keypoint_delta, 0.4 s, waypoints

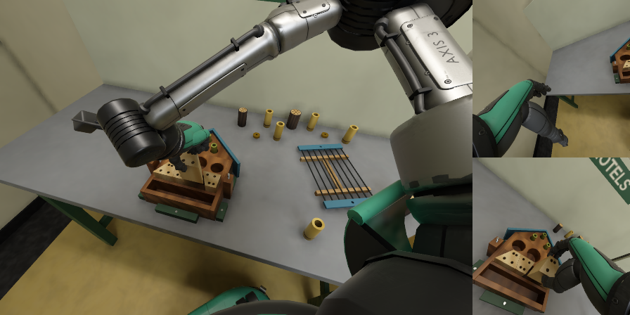R -99 335 297, 2 99 11, 26 -11 96, 40, tips 14 21 124, 23 75 125, 6 76 125, -10 42 56, -22 42 51. L -464 108 89, 0 100 0, 32 0 -95, 96, tips 15 12 123, 21 -106 124, 4 -106 125, -13 -107 122, -28 -104 102. Base. Head -28 43. Camera 504, 3 74 67, 100 -5 0

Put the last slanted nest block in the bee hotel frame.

R504539509499498513493502485t502516496i499493499m500493498r500500500l501499501 L501500500 B500500500
